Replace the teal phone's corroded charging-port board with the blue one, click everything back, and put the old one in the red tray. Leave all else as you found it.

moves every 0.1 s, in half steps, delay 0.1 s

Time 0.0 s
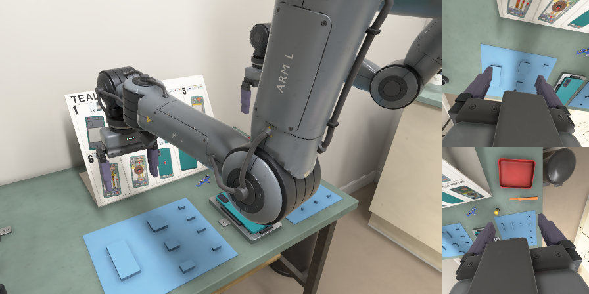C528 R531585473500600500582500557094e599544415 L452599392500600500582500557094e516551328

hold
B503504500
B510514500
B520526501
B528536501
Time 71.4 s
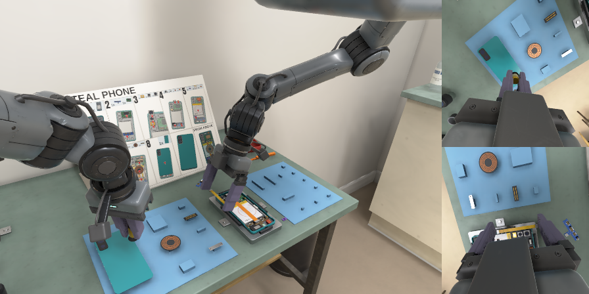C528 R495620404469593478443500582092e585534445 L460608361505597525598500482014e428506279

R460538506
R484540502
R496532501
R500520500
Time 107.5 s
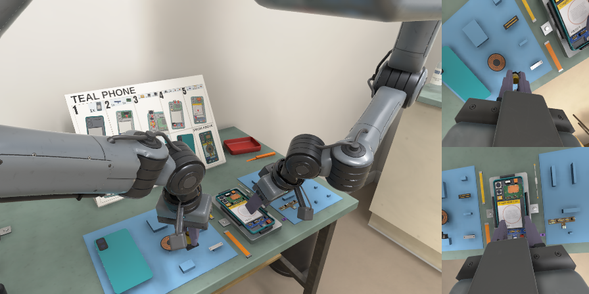C528 R524618399467587537576501565039e603546421 L487619368505597525598500482014e436525290

R492494533500442500500
R492498530498440501500
R491500529498438501500e544444564
R492500530500438500500e526446563
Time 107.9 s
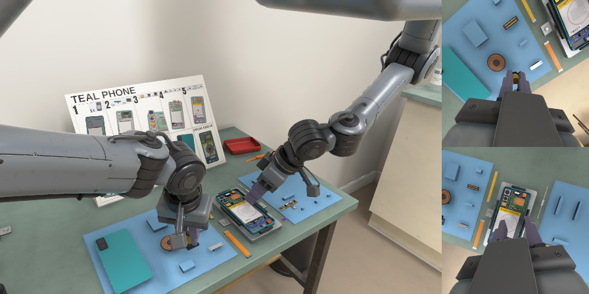C528 R522617407453586519536500593039e617532440 L487619368505597525598500482014e436524290

R494500529500438500500e512448558
R496500528497438500500
R497502530497438500500
R498502531499438498500 L501500502
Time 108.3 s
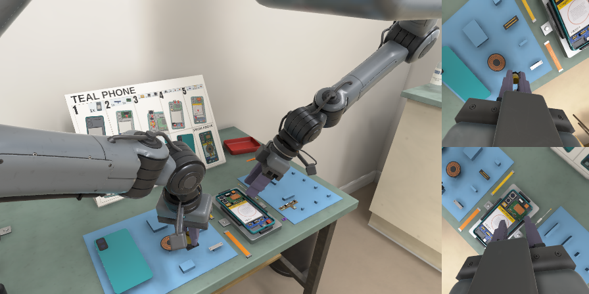C528 R521617414450586496490499600039e618522451 L487619368505597525598500482014e437524290

R498502531499438498500 L511492505
R496504532500442500500 L524486512
R497516537500452500500 L548486525
R498530538499464498500e459492522 L569488534
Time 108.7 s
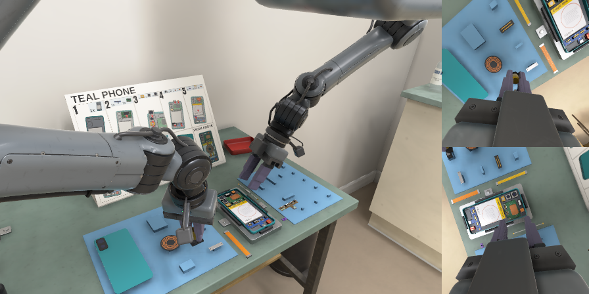C528 R521619421456586476450499587039e612517458 L492617371505597525598500482014e439528292

R499536533499480498500e465500513 L582494542
R496532525 L584498545
R499518513 L586500544
R501506504500500500500 L583502543
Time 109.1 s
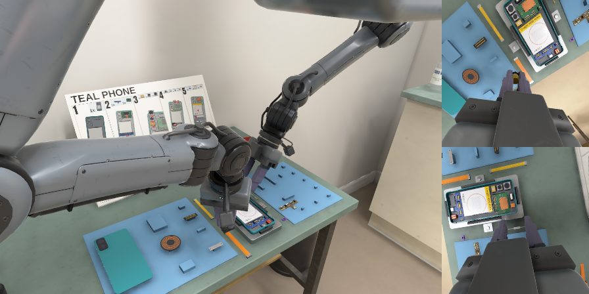C528 R520625426459587472443500582039e606517460 L511616380505597525598500482014e450539302

L571508537
L555514529
L532516514
L514514505
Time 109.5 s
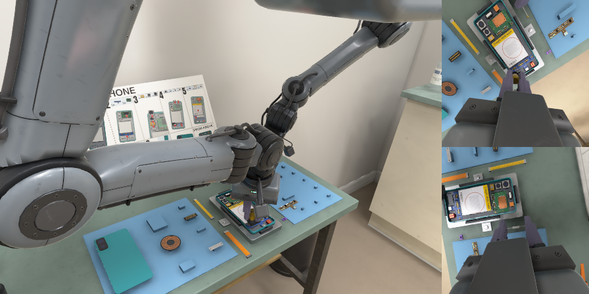C528 R521625427459587472443500582039e606517460 L523618387505597525598500482014e457544312

hold
L500502500
hold
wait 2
L500504500
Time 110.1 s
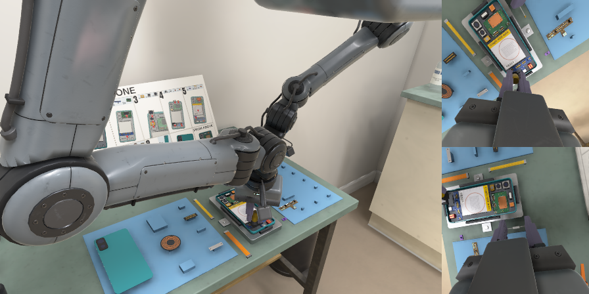C528 R520625427459587472443500582039e606517460 L523619387505597525598500482014e457545312

L500510500
L500512500
L500512500
L502510499
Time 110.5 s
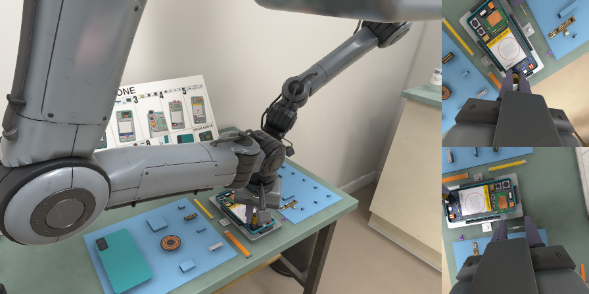C528 R520625427459587472443500582039e606517460 L523622387505597525598500482014e457545313

L502508499
L500508500501498502500
L499510498
R500500500 L499512498500500500500
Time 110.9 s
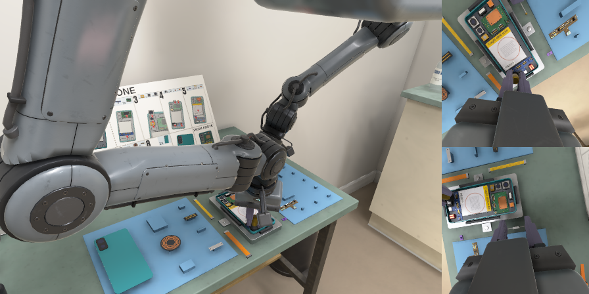C528 R520625427459587472443500582039e606517460 L523623387504596526599500483014e457545314

L499512498
hold
hold
R500500500500500500540 L503512498502500516500
R500500500500500500540 L506512498505500531500
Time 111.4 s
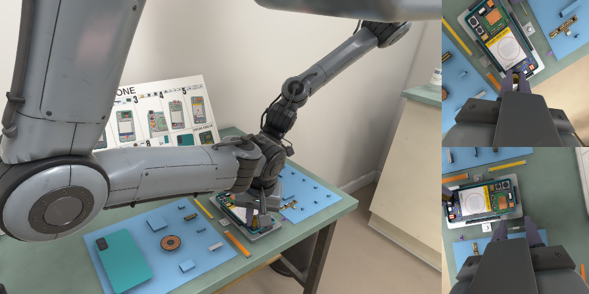C528 R520625426459587472443500582039e606517460 L523623387503596526599502483014e456545318

R502498503500500500540 L508512497504502536500
R504500499500500500540 L505512496503500535500
R504500499500500500540 L505512496504502526500
R503500498500500500536 L502510496502502516500
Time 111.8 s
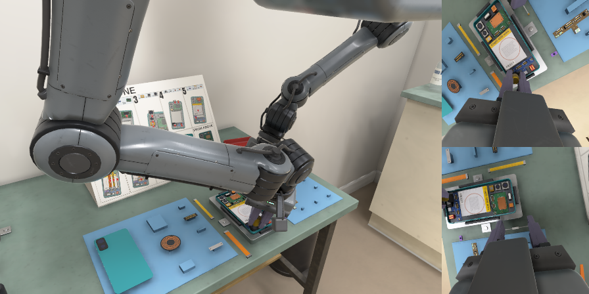C528 R520625427459587472443499582065e606517460 L524623387478593530595528484014e458543344

L500506497
L500500497498500501500
L496490495
L492476496
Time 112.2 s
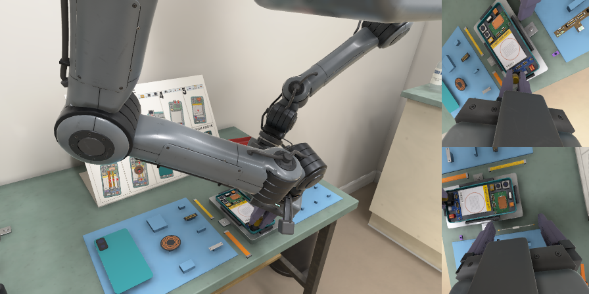C528 R520625427459586472443499582094e607517460 L525622387474591531593533483014e459543346

L480456492
L466440487
L446444480500500497500
L431458473498500494500
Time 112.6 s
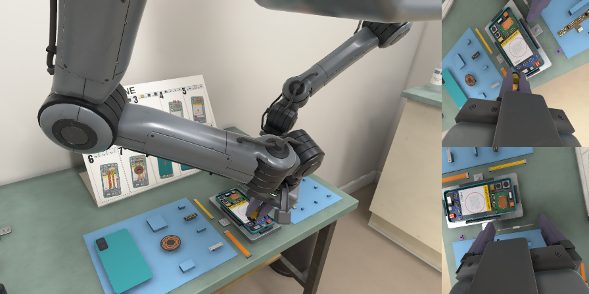C528 R521625427459586472443499582094e607517460 L519612384474591531593532483014e448537349

L422478467499500491500
R499500498 L415494465498498487500
L414502466497498485500
L413502462498500487500e453458329
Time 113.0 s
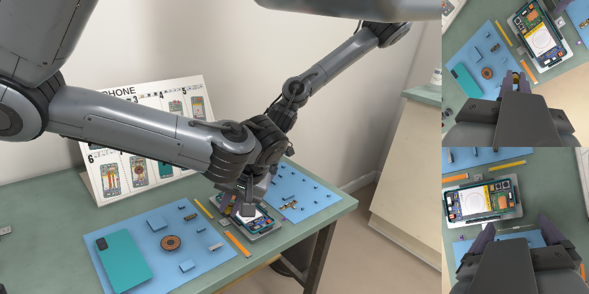C528 R520625427459587472443499582094e607517460 L504607379481593530595525483014e434531335

L414502463499502486500e465442343
L409502470499500486500
L409502462497500485500
L412502460497500485500
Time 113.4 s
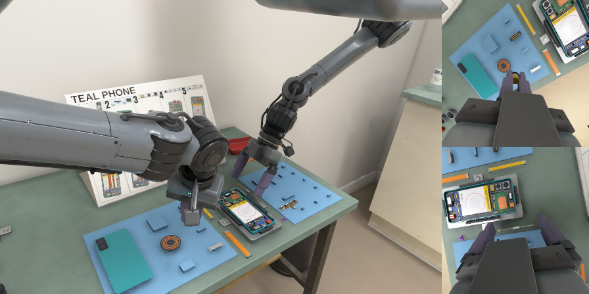C528 R520625427459586472443499582094e606517460 L482608370492596528598513483014e425516296

L411502463497500485500
L418502465498500487500
L438500473497500490500
L461500484497500492500
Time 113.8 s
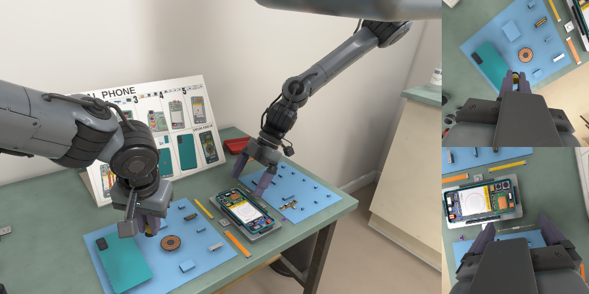C528 R520625427458586472443499582094e606517460 L464608362502596526599503483014e419501289

L481500494
hold
hold
hold
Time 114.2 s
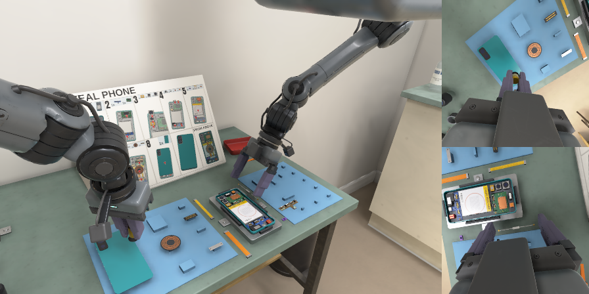C528 R520625427459586472443499582094e606517460 L460608360504597525599500483014e419499288

hold
R500506500
R500510497
R502514496
R502516499
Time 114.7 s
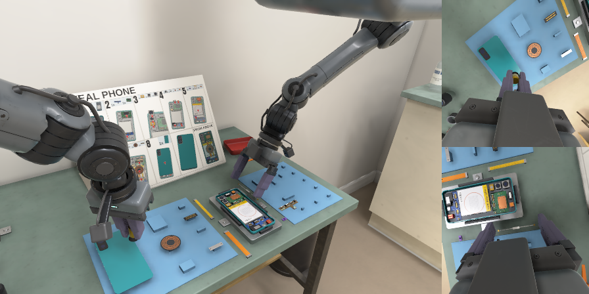C528 R520627426458586472443499582094e606518459 L460608360504597525599500483014e419499288

R502514499
R499508498
hold
R500502500
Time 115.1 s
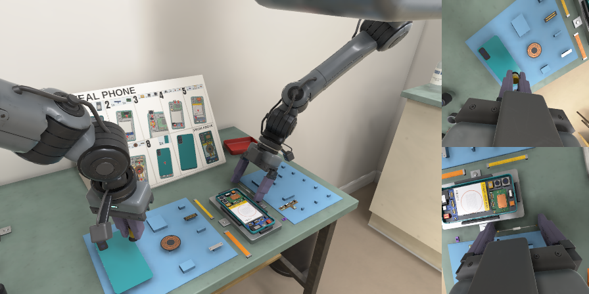C528 R521629426459586471443500582094e605519458 L460608360504597525599500483014e419499288

hold
hold
hold
R500502500500500500492
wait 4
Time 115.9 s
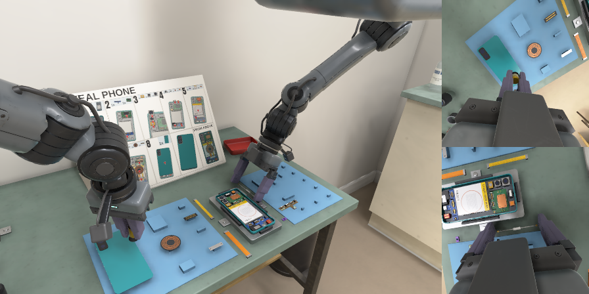C528 R521629426459586471443500582090e605519458 L460608360504597525599500483014e419499288

hold
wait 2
R498494501502500499509
R499486498
R499476496
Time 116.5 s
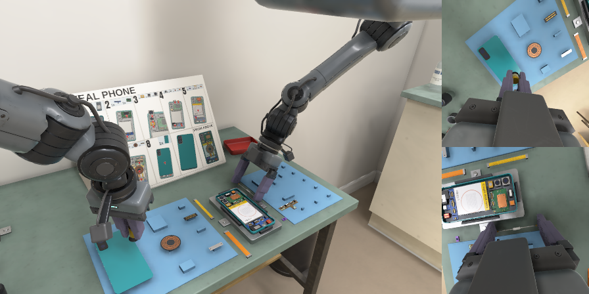C528 R521628426459587472443500582090e606519459 L460608360504597525599500483014e419499288

R501470487
R505472466
R507480441
R510492421
